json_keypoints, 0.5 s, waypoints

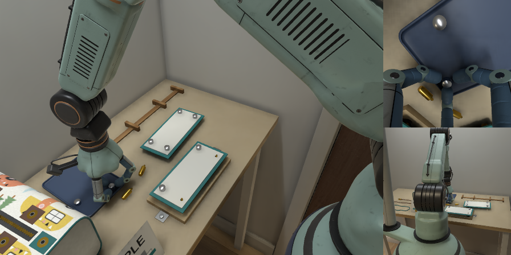R 446 190 4, -1 -1 -100, 65 -76 0, 19, tips 0 -17 132, 15 9 133, -15 9 132. Base. Camera 12 346 540, 54 -54 -65, -72 -69 -3
{"arm": {"points": [447.1, 190.7, 123.6, 433.5, 204.8, 3.5, 459.1, 174.8, 3.6], "thumb": [0.0, -17.5, 132.3], "index": [15.5, 8.9, 132.6], "middle": [-15.3, 9.1, 132.4]}, "base": [0.0, 0.0, 0.000]}

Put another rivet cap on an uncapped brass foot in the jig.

{"arm": {"points": [446.8, 190.3, 122.1, 436.9, 200.3, 2.1, 455.4, 178.6, 2.1], "thumb": [0.0, -11.2, 132.3], "index": [10.3, 6.2, 132.5], "middle": [-10.2, 5.8, 132.5]}}
